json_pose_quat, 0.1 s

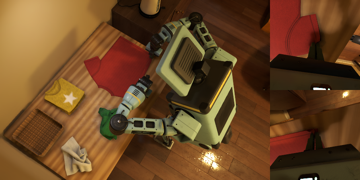R 482 -169 14, 0 0 -100, -100 -3 0, 5. L 377 135 14, 1 0 -100, -100 -3 -1, 3. Base. Camera 233 669 1412, 13 -36 -92, -82 -56 10
{"right": {"position": [0.482, -0.169, 0.014], "rotation": [0.000, -0.718, 0.696, 0.000], "gripper": 0.005}, "left": {"position": [0.377, 0.135, 0.014], "rotation": [0.002, -0.718, 0.696, -0.004], "gripper": 0.003}, "base": [0.000, 0.000, 0.000]}

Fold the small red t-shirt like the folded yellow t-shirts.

{"right": {"position": [0.485, -0.169, 0.011], "rotation": [-0.001, -0.719, 0.696, 0.001], "gripper": 0.006}, "left": {"position": [0.380, 0.136, 0.011], "rotation": [0.002, -0.719, 0.695, -0.004], "gripper": 0.006}}
